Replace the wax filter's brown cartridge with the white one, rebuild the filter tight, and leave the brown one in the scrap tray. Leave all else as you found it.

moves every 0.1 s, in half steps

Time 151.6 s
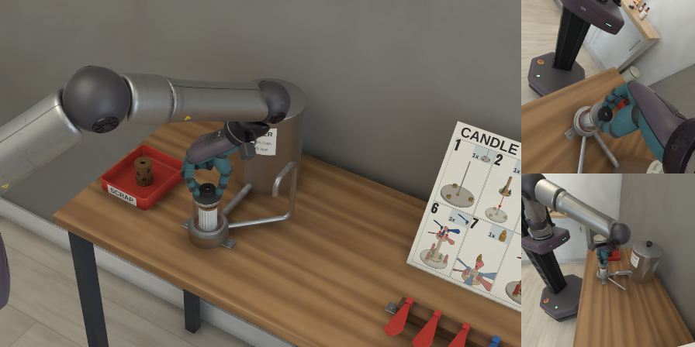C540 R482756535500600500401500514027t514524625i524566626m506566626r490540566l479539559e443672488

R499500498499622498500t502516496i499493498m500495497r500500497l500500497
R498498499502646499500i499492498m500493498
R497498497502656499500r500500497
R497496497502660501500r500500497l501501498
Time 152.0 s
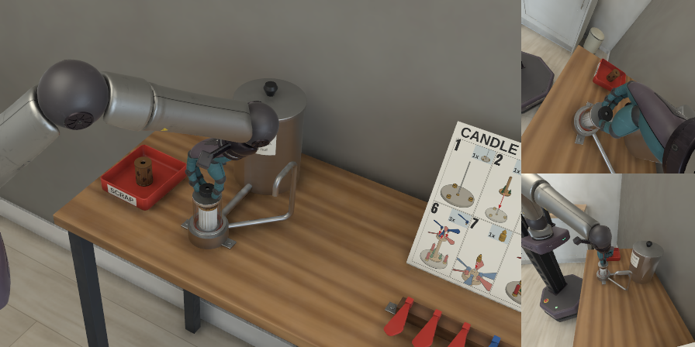C540 R482756535500600499434501575025t514526624i524565625m507566625r490540563l479540556e436662478

R497498497502662499500t503514497l501501498e400412478
R497498497502662499500r500500497l501501498
R497498497500660500500l500500498
R496498495500646500500r500501497l500500498
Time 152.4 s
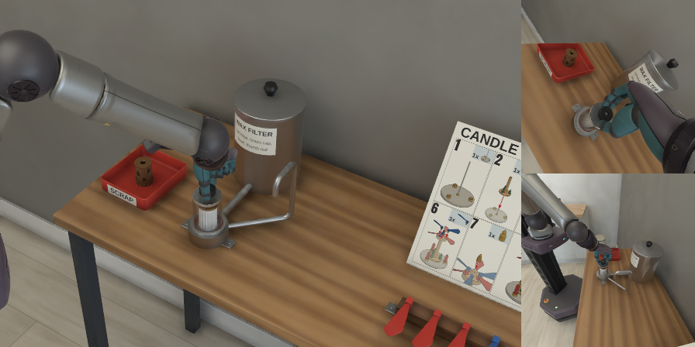C540 R482756535499600500517500599025t514526624i524565625m507566625r490540559l479541554e420648476

R496498495500628500500
R495498495499614498500t504514497m499494497r500501498l500501498
R495498497499594498500
R495498497499576498500
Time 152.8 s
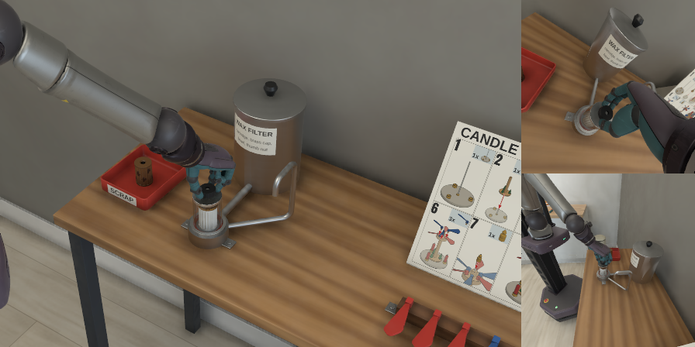C540 R482756535499600500575501567024t515527624i525566626m506567625r490541557l478541552e408642487

R496498499501562498500t503511497i498491497m500492497r500501499e447492587
R496498499499556498500e447498593
R496498499499554498500
R496498499498554499500
